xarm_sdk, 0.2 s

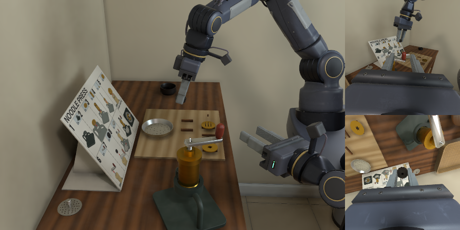R 562 -60 308, 28 6 -96, 28 95 14, 27. L 426 166 316, 46 -89 0, -89 -45 -11, 44. Base. Camera 689 776 731, -11 -86 -50, -99 12 0
right.set_servo_cartesian([562.2, -59.9, 307.6, 171.5, 14.5, 161.7])
right.set_gripper_position(208)
left.set_servo_cartesian([426.5, 166.0, 315.5, -92.4, -83.9, -150.5])
left.set_gripper_position(343)
base.move(0.0, 0.0, 0.0)

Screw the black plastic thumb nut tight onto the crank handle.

right.set_servo_cartesian([566.3, -3.2, 323.3, 176.5, 11.9, 180.0])
right.set_gripper_position(130)
left.set_servo_cartesian([436.2, 133.5, 281.8, -93.1, -87.3, -146.2])
base.move(0.0, 0.1, 0.0)
